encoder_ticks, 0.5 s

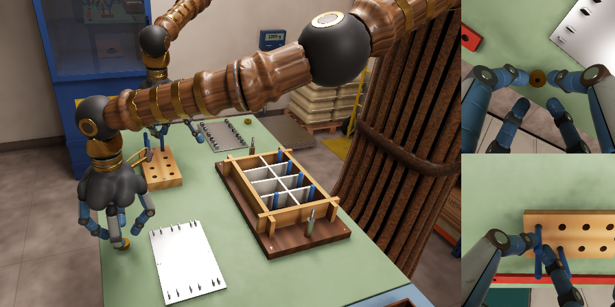R joints 46 69 -106 92 68 -76 6, 680 -227 948, 0 0 -100, 71 71 0, 5, tips 0 -12 178, 139 0 163, 0 12 178, -141 0 162. L joints 13 66 -93 41 76 -71 24, 843 125 906, -1 0 -100, -99 13 1, 41, tips 0 30 179, 31 0 179, 0 -31 179, -31 0 179. Torso joints 543. Base. Camera 829 722 1475, -32 -78 -53, -94 35 5
2571,2833,845,3089,2819,1185,2120,5,0,-12,178,139,0,163,0,12,178,-141,0,162,2194,2804,989,2517,2913,1243,2323,41,0,30,179,31,0,179,0,-31,179,-31,0,179,543,0,0,2048

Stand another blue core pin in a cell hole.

2576,2857,858,3117,2838,1166,2131,0,0,17,156,125,0,173,0,-29,143,-126,0,173,2193,2803,989,2515,2913,1244,2322,41,0,30,179,31,0,179,0,-31,179,-30,0,179,545,0,0,2048
